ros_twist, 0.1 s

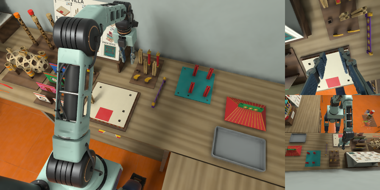R 609 59 999, -1 0 -100, 0 -100 0, 36. Base. Camera -15 -245 1745, 50 19 -85, 31 -95 -3

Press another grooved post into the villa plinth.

twist: {linear: {x: 0.200, y: -0.154, z: -0.011}, angular: {x: 0.00, y: 0.00, z: 0.00}}
gripper: {position: 0.036}
cmd_vel: {linear: {x: 0.000, y: 0.000}, angular: {z: 0.00}}
